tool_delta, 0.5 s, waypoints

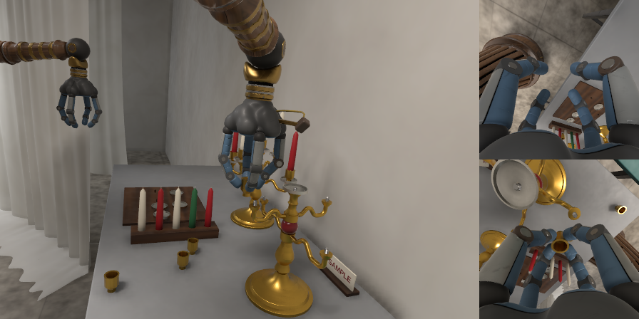R 43 200 626, 0 100 0, -99 0 -11, 24, tips 0 -20 179, 23 0 178, 0 24 179, -21 1 179. L -630 209 1193, 0 100 0, -5 0 100, 59, tips 0 40 179, 39 0 179, 0 -39 179, -39 0 179. Camera 468, 3 24 97, 99 -11 0

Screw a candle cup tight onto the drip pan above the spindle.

R520412445500500478485t500511494i486501493m500484492r516500491 L500500500500500500499t500501500i500500500m500500500r500500500
